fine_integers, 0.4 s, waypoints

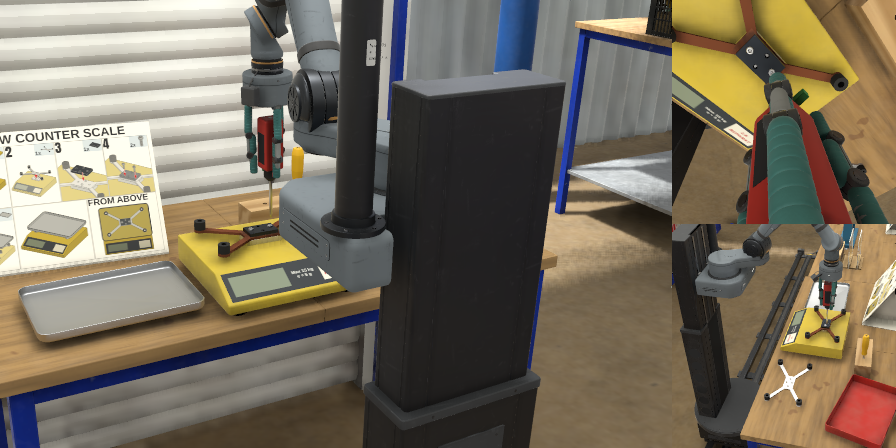R 540 15 226, 0 -2 -100, 100 1 0, 49. Base. Camera -966 716 768, 80 -46 -37, -49 -87 3
53961,1499,22649,21957,22284,-310,4858,0,0,0

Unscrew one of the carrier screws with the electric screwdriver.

53301,1733,22717,22023,22362,-449,3917,-2,13,0
